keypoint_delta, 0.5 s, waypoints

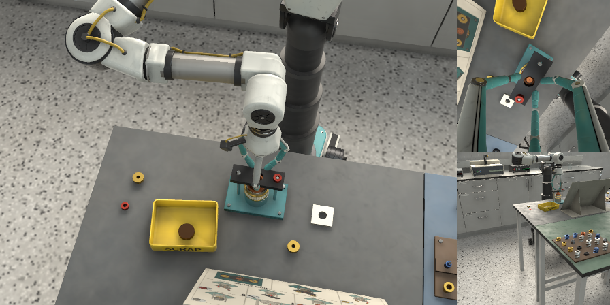R 62 1159 594, 0 100 0, 18 0 98, 39, tips 0 -38 199, 17 12 197, -15 13 197. Base. Camera 2065, -1 87 49, 100 1 0

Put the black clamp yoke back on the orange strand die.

R500510500503500514497500485t500544486i491472492m506471492 B500500500
